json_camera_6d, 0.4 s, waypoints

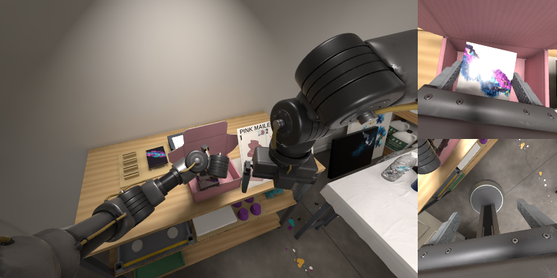R 146 122 414, 0 74 68, 99 10 -11, 110. L -6 141 802, -18 22 96, 97 -14 22, 95. Base. Camera 753, 0 -74 -68
{"right": {"position": [0.146, 0.122, 0.414], "rotation": [0.155, -0.669, 0.727, 0.988, 0.105, -0.114], "gripper": 0.110}, "left": {"position": [-0.006, 0.141, 0.802], "rotation": [-0.186, -0.965, 0.184, 0.966, -0.145, 0.215], "gripper": 0.095}, "base": [0.000, 0.000, 0.000]}

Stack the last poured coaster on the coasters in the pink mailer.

{"right": {"position": [0.146, 0.122, 0.414], "rotation": [0.155, -0.669, 0.727, 0.988, 0.105, -0.114], "gripper": 0.110}, "left": {"position": [-0.009, 0.177, 0.846], "rotation": [-0.294, -0.926, 0.237, 0.938, -0.232, 0.257], "gripper": 0.085}, "base": [0.000, 0.000, 0.000]}
